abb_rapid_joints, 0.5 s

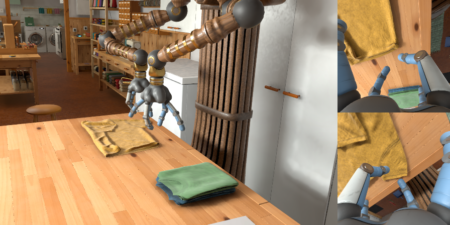R joints 38 68 -115 128 58 -85 -78, 423 -52 932, 0 0 -100, -100 10 0, 40, tips 0 -30 179, 140 0 161, 0 30 179, -140 0 161. L joints 58 93 -121 123 74 -63 91, 524 283 968, 0 0 -100, -92 -39 0, 40, tips 0 30 179, 140 0 160, 0 -30 179, -138 0 161. Torso joints 473. Base. Camera 1242 1494 1440, -52 -80 -28, -84 54 3
T_ROB_R: MoveAbsJ [38.2,68.5,-114.7,128.1,57.5,-85.3,-78.2], vmax, fine, tool0;
T_ROB_R: g_MoveTo 40.5;
T_ROB_R: Set_thumb [0.0,-29.6,178.8];
T_ROB_R: Set_index [139.8,-0.2,160.6];
T_ROB_R: Set_middle [0.2,30.4,178.9];
T_ROB_R: Set_ring [-140.0,0.3,160.7];
T_ROB_L: MoveAbsJ [58.4,92.6,-120.8,123.2,74.1,-62.9,90.7], vmax, fine, tool0;
T_ROB_L: g_MoveTo 40.1;
T_ROB_L: Set_thumb [0.0,30.1,178.6];
T_ROB_L: Set_index [140.3,-0.2,160.4];
T_ROB_L: Set_middle [0.2,-29.6,179.1];
T_ROB_L: Set_ring [-138.3,-0.3,161.5];
Set_torso [472.9];
Set_base [0.0,0.0,0.0];

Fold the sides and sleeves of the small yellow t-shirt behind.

T_ROB_R: MoveAbsJ [36.9,66.8,-116.5,129.6,55.2,-86.2,-74.9], vmax, fine, tool0;
T_ROB_R: Set_thumb [0.0,-29.3,178.8];
T_ROB_R: Set_index [139.6,-0.2,160.8];
T_ROB_R: Set_middle [0.2,30.1,178.8];
T_ROB_R: Set_ring [-140.0,0.3,160.8];
T_ROB_L: MoveAbsJ [58.2,92.9,-124.3,124.0,71.7,-60.1,73.9], vmax, fine, tool0;
T_ROB_L: Set_thumb [0.0,30.2,178.6];
T_ROB_L: Set_index [139.3,-0.2,160.6];
T_ROB_L: Set_middle [0.2,-29.8,179.0];
T_ROB_L: Set_ring [-139.9,-0.3,160.0];
Set_base [-0.1,-0.1,0.0];
